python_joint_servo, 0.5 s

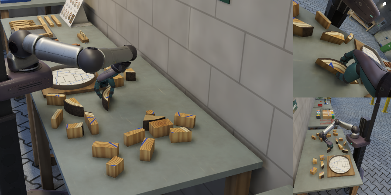R joints 69 91 76 96 -59 93 -117, 392 -109 47, 0 0 -100, -78 62 0, 28, tips 15 24 124, 24 67 126, 6 67 125, -9 40 59, -21 39 54. Torso joints 767. Base. Camera -589 -1599 892, 58 69 -44, 77 -64 1
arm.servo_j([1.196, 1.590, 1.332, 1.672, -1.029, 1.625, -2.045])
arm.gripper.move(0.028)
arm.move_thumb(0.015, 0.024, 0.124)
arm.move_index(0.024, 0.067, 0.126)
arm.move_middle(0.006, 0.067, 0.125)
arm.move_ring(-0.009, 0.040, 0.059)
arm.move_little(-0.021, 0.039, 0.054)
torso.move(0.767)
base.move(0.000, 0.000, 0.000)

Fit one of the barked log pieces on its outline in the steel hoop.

arm.servo_j([1.217, 1.486, 1.453, 1.708, -0.918, 1.712, -1.988])
arm.gripper.move(0.014)
arm.move_thumb(0.017, 0.049, 0.117)
arm.move_index(0.022, 0.055, 0.122)
arm.move_middle(0.006, 0.054, 0.120)
arm.move_ring(-0.010, 0.041, 0.057)
arm.move_little(-0.021, 0.040, 0.052)
torso.move(0.768)
